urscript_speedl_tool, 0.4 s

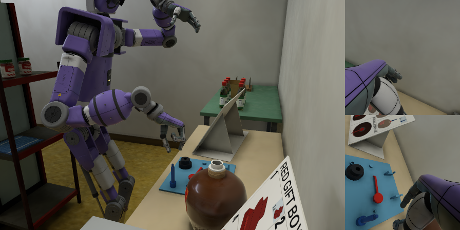R 2 396 852, 10 96 -26, 94 0 35, 16, tips 15 25 125, 15 68 125, 7 43 74, -10 40 66. L 56 -36 1189, 7 63 -78, -98 -11 -18, 96, tips 15 12 123, 21 -106 124, 4 -106 125, -13 -107 122. Base. Camera 572, 0 30 95, 100 1 0

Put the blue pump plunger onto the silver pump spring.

speedl(in_tool([0.037, -0.006, 0.036, 0.04, 0.01, 0.12]), a=5) # right
rq_move(213) # right
set_thumb([0.000, 0.000, 0.000]) # right
set_index([0.000, 0.000, 0.000]) # right
set_middle([0.000, 0.000, 0.000]) # right
set_ring([0.000, 0.000, 0.000]) # right
speedl(in_tool([0.000, 0.000, 0.000, 0.00, 0.00, 0.00]), a=5) # left
rq_move(0) # left
set_thumb([0.000, 0.000, 0.000]) # left
set_index([0.000, 0.000, 0.000]) # left
set_middle([0.000, 0.000, 0.000]) # left
set_ring([0.000, 0.000, 0.000]) # left
set_base([0.000, 0.000, 0.000])
